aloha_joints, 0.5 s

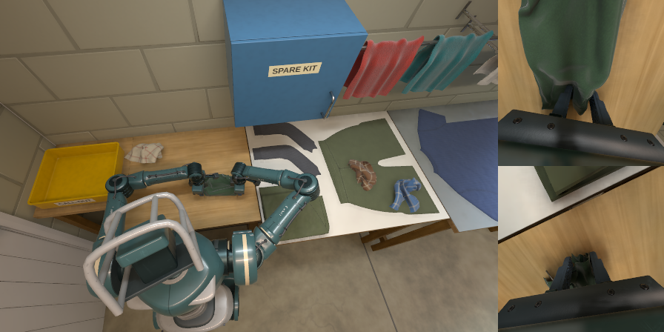R joints 109 50 -123 117 -87 68 -21, 399 -218 16, 0 0 -100, -99 11 0, 34. L joints 82 11 -91 94 82 -89 -13, 412 -24 16, 0 1 -100, -99 11 0, 34. Torso joints 322. Base. Camera -56 -201 1080, 49 -6 -87, -9 -100 2
[1.438, 0.191, -1.585, 1.637, 1.436, -1.554, -0.233, 0.31, 1.900, 0.877, -2.153, 2.038, -1.522, 1.189, -0.369, 0.31, 0.322, 0.000, 0.000, 0.000]

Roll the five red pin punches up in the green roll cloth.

[1.465, 0.197, -1.557, 1.638, 1.466, -1.584, -0.241, 0.36, 1.932, 0.886, -2.129, 2.032, -1.481, 1.229, -0.393, 0.36, 0.322, 0.000, 0.000, 0.000]
